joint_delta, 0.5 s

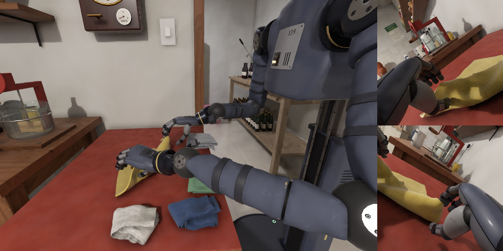R joints -7 22 -34 119 -35 -50 61, 478 -123 849, 51 8 -86, 86 -9 50, 45, tips 15 20 125, 21 79 124, 4 82 125, -13 75 122, -28 76 109. L joints 16 29 -41 96 1 -16 38, 586 79 848, 52 -35 -78, -72 32 -62, 39, tips 15 -20 124, 21 -74 125, 4 -74 125, -13 -74 121, -27 -76 110. Torso joints 734. Base. Camera 417 548 1161, -1 -94 -35, -100 2 -3

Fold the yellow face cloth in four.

R495515503525521483486497t500500500i500498501m500496501r500500500l500500500 L507520496520516472505502t500501500i500499500m500500500r500499500l500500500 B500500500
